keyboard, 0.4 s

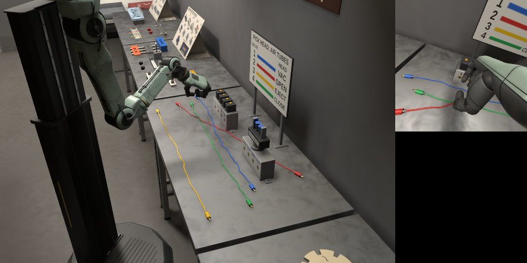R -30 857 1704, -4 95 30, 100 1 10, 15, tips 22 32 129, 23 80 130, 8 52 89, -13 48 79. Base. Camera 1862, -2 53 85, 100 4 0

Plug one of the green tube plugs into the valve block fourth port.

> a29 f41 w76 i3 q4
